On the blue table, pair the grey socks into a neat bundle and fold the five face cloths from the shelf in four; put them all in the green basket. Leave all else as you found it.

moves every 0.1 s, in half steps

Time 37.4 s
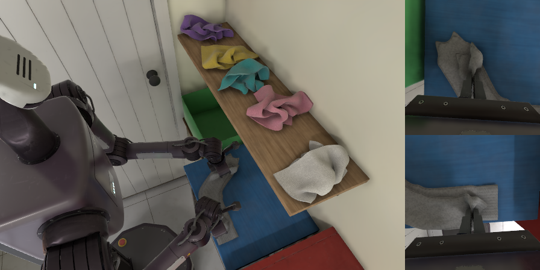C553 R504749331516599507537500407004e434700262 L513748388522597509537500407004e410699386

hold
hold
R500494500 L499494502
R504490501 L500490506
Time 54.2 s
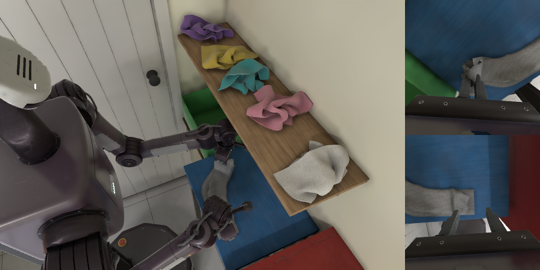C553 R511732323516598507537500407056e430700272 L513735392500600500457500410008e424696383

L487484480500494500500
L489490485
L492494493
L497496497500498500500
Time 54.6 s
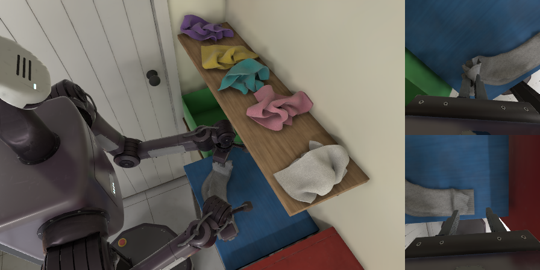C553 R511732323516598507537500407056e430700272 L511734390500600500459500409008e423697382

hold
hold
hold
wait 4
Le506496507
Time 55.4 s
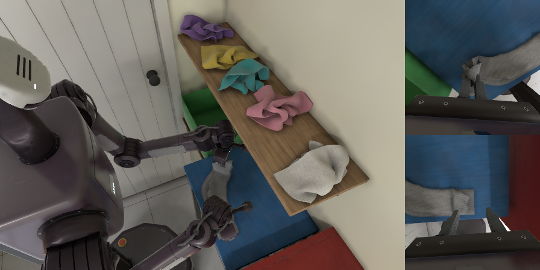C553 R511732323516598507537500407056e430700272 L511734390500600500459500409008e423696383

hold
Le509496516
hold
Le511494515
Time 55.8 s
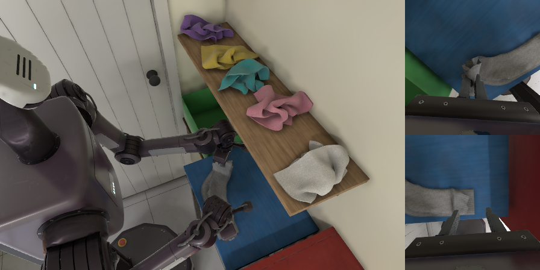C553 R511732323516598507537500407056e430700272 L511734390500600500459500409008e423696385

L496498499
L491492494500498500500
L486486486501494498500
L485480479501490496500e493502512
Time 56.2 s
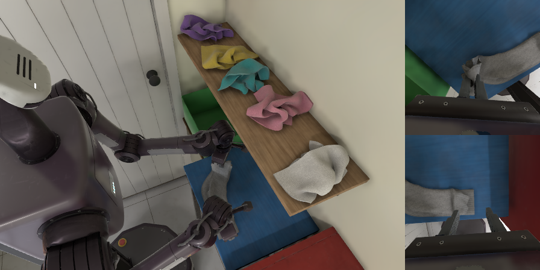C553 R511732323516598507537500407056e430700272 L510732388501600500462501408008e423696387

L482482476501488496500e494500515
L485488479501490498500e496500511
L492496488501494498500e500500504
Le504500501
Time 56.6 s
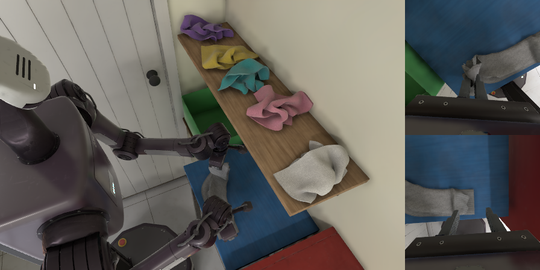C553 R511732323516598507537500407056e430700272 L507730384503600501468502405008e421696390

hold
hold
hold
hold
Le509494506
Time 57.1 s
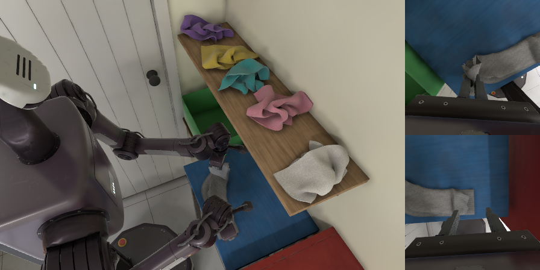C553 R511732323516598507537500407056e430700272 L508730384503600501468502405008e421696390

Le513492511
L498500495499498497500
L494502487500496494500
L492502477503492488500
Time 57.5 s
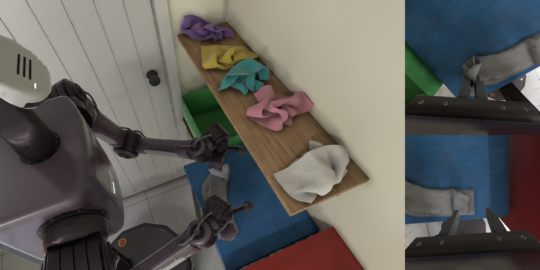C553 R511732323516598507537500407056e430700272 L507730382506600501470503405008e421696392

L492506471504488484500
L491508468506486481500
L493512469506486481500
L494514472505486483500
